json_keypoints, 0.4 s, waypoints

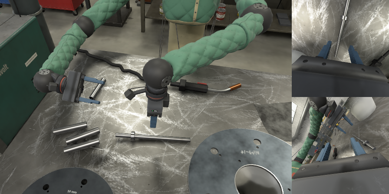R 990 -252 198, 0 100 -7, 80 -4 -60, 63. L 1021 -41 147, 0 -4 -100, -99 -16 0, 55. Camera 1495 47 773, -66 -16 -73, -22 97 -1
{"right": {"points": [990.4, -371.9, 206.3, 957.3, -250.5, 223.5, 1023.6, -253.8, 173.4]}, "left": {"points": [1020.9, -35.8, 267.1, 984.1, -47.0, 147.4, 1058.3, -34.8, 147.1]}}

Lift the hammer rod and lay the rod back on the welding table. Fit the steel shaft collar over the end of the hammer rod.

{"right": {"points": [990.4, -371.7, 206.4, 957.4, -250.3, 223.6, 1023.7, -253.6, 173.5]}, "left": {"points": [1020.8, -36.3, 269.7, 984.1, -47.2, 149.9, 1058.2, -34.9, 149.6]}}
